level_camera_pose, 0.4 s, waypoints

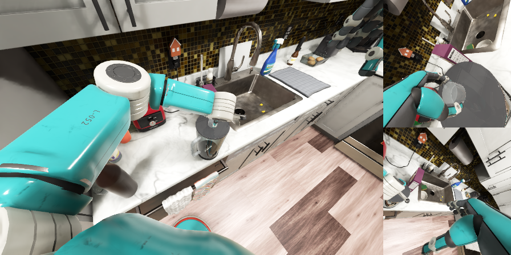R 183 59 159, 0 100 0, 29 0 96, 63, tips 10 -8 81, 14 69 82, 3 70 83, -8 70 80, -19 69 68. L 77 346 307, 0 100 1, 4 1 -100, 28, tips 10 -11 82, 16 -50 82, 4 -49 81, -6 -28 37, -15 -28 34. Camera 561, 0 78 63, 100 0 0
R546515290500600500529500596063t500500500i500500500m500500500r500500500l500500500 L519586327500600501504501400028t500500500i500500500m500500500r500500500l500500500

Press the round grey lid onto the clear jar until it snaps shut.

L519589327500600501506501400013t502485497i499507499m500508499r500501501l500501500
